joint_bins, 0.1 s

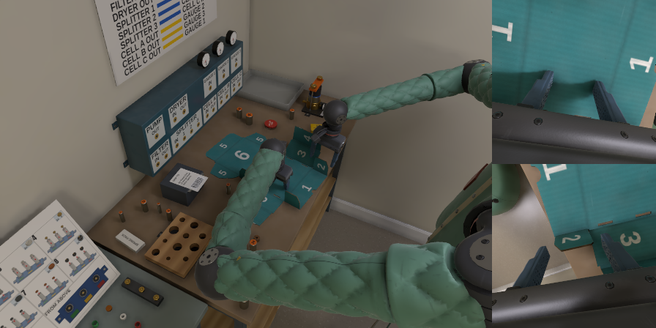R joints 40 67 -64 120 64 -77 -39, 596 -355 71, 4 7 -100, 100 -1 4, 78. L joints 58 14 -85 90 64 -69 -17, 688 -197 17, 0 -31 -95, -100 2 0, 60. Torso joints 780. Camera 232 676 1034, 41 -60 -69, -81 -58 1

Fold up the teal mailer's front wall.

126 127 127 126 126 130 128 181 128 128 128 128 128 128 128 140 128
